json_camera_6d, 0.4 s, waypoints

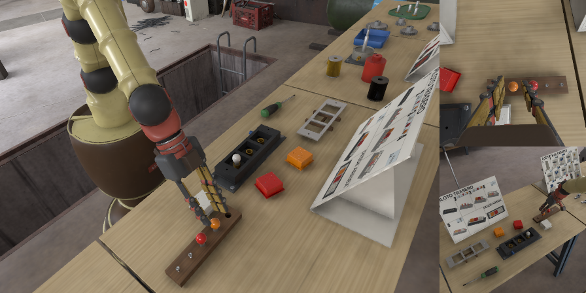R -20 149 664, 42 84 35, -63 55 -55, 36. Base. Camera 628, -8 -76 -65
{"arm": {"position": [-0.020, 0.149, 0.664], "rotation": [0.650, -0.009, -0.760, -0.632, 0.549, -0.547], "gripper": 0.036}, "base": [0.000, 0.000, 0.000]}

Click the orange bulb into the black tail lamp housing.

{"arm": {"position": [-0.017, 0.173, 0.683], "rotation": [0.653, -0.012, -0.757, -0.633, 0.540, -0.554], "gripper": 0.018}, "base": [0.000, 0.000, 0.000]}
